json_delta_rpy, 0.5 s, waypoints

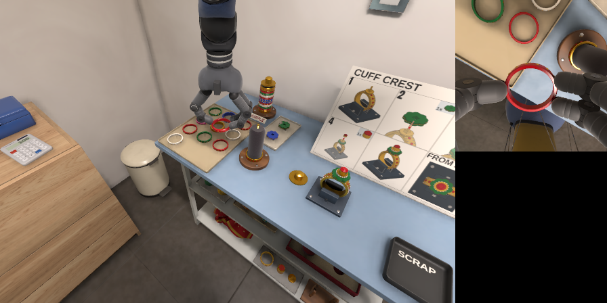R 604 177 154, 0 0 -100, 14 -99 0, 47, tips 0 -36 160, 15 32 160, -15 34 160. Camera 134 21 531, 68 20 -71, 28 -96 0

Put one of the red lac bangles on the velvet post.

{"arm": {"position": {"x": 27.7, "y": -91.6, "z": 18.0}, "rotation": {"roll": -0.4, "pitch": 0.4, "yaw": -19.7}, "grip": 0.21, "thumb": {"thumb_x": 0.0, "thumb_y": 10.0, "thumb_z": -4.0}, "index": {"index_x": 0.0, "index_y": -8.0, "index_z": -3.0}, "middle": {"middle_x": 0.0, "middle_y": -8.1, "middle_z": -2.0}}}
